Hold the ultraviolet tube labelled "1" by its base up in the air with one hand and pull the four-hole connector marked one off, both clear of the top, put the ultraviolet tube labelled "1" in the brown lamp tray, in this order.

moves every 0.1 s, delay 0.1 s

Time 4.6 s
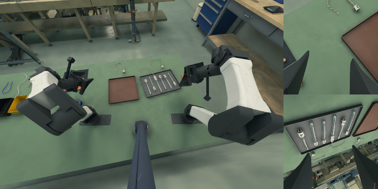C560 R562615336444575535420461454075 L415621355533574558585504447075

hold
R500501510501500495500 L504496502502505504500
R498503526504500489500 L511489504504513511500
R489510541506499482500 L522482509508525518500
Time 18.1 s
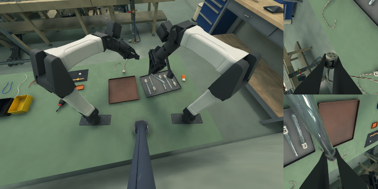C560 R513604344441581496423442472017 L491607387546572553451570448018

hold
hold
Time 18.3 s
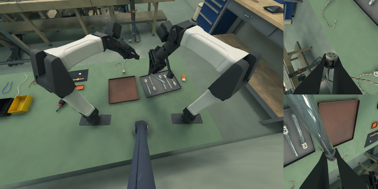C560 R513604344441581496423442472017 L491607387546572553451570448018

hold
hold
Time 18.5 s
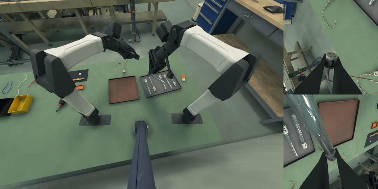C560 R513604344441581496423442472017 L491607387546572553451570448018

hold
R490501506504500499500 L487500495502505505500
R478505518510500498500 L472502486501510510500
R464510524516498497500 L452503481502514516500
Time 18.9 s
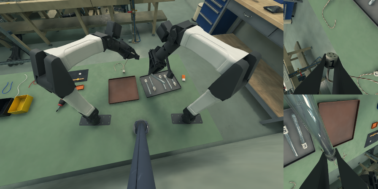C560 R513604343441581496423442472017 L491608387546572553451570448018

R451514530521496496500 L435503477502517521500
R441517532524494496500 L424500477503518523500
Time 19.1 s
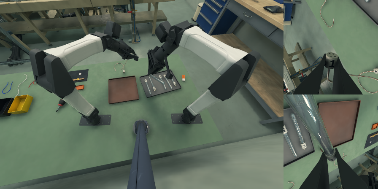C560 R511604343442582497423444470017 L488609387544573552446568450018

R437518531525492495500 L420500477503520525500
R435517529526490495500 L419502478503520526500
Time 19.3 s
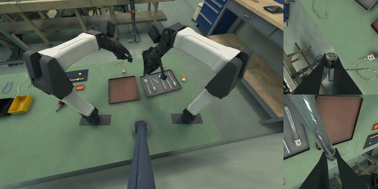C560 R505607346444583501423449462017 L478609386539577551438563453018

R435518529526489495500 L418504479503520527500
R435519529526489495500 L417505479503520527500
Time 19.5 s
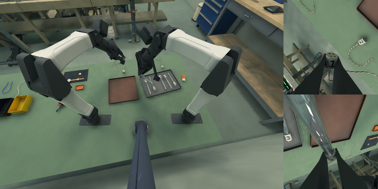C560 R496610348446584505424454454017 L467611384534580549429556457018

R436521528526488495500 L417506478503520527500
R436523528526488495500 L417510479504519528500
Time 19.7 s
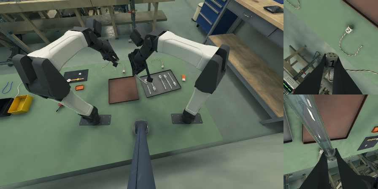C560 R488613350448585510426460446017 L457613382528584547421548462018

R436525527526488495500 L418516480504519529500
R437527525526488496500 L421524482505518529500
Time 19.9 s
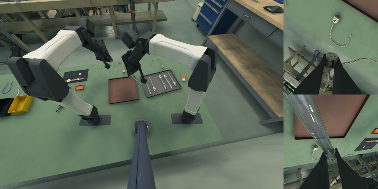C560 R480616352449585515428468439017 L446613380522585547414540468018

R438529524526488496500 L426531482506517529500
R441533522525488497500 L434538481507515528500
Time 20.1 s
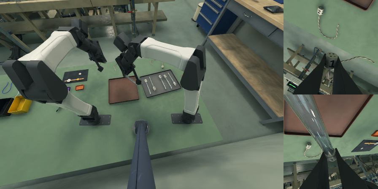C560 R472620354450584520431475432017 L436615378516587548409531474018

R445535521523489497500 L442541479508514527500
R452535518520490497500 L452540478507513524500
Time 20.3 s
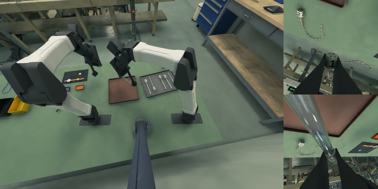C560 R465624355451584525434483427017 L427621374509588546405521479018

R460533515517491497500 L460538477506511520500
R468528512513493498500 L469533479504508516500
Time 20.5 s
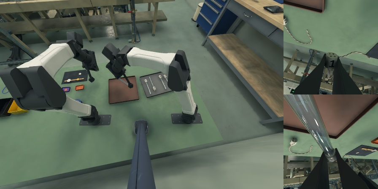C560 R459630357452583529438491422017 L421628370503588547402512484018

R475522509510495499500 L477528482502505511500
R481513507 L484518488
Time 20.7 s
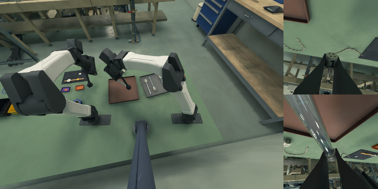C560 R455635357453582531440496420017 L417633365499589546401505488018

hold
R488501506
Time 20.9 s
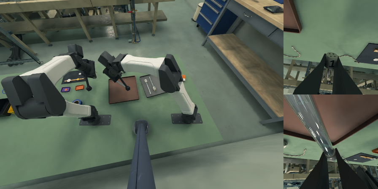C560 R453638358453582533442499419017 L415637362497589545401502489018

R489499506
R490501505503498502500 L495500503503501503500
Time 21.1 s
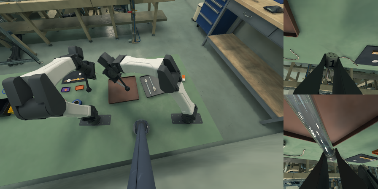C560 R453639358453582533442500419017 L414638362496589545400501490018

R493515501497498503500 L496512502499501502500
R495529497492498503500 L497526501494501502500
